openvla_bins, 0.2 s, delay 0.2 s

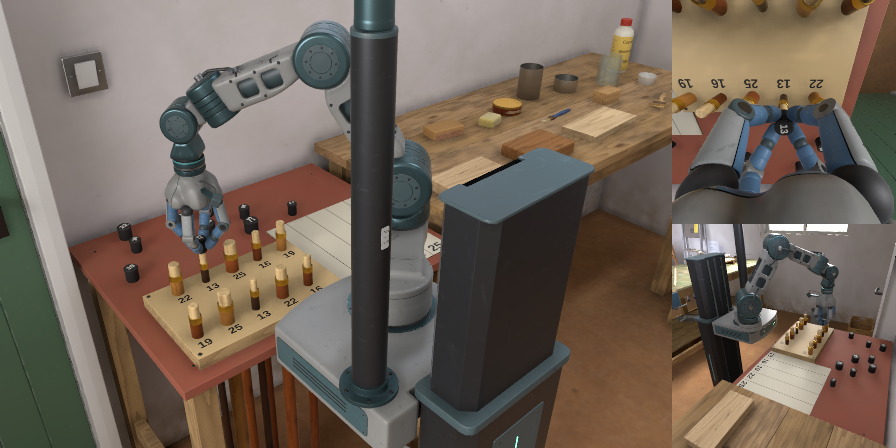R -275 34 1312, 1 86 51, -99 -5 10, 16, tips 0 -18 157, 18 0 156, 0 17 158, -17 0 157. Base. Camera 827, -2 -86 -51

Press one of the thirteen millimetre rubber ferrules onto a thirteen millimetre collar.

128 137 134 128 128 128 1 128 128 128 128 128 128 128 128 128 128 128 128 128 128 128
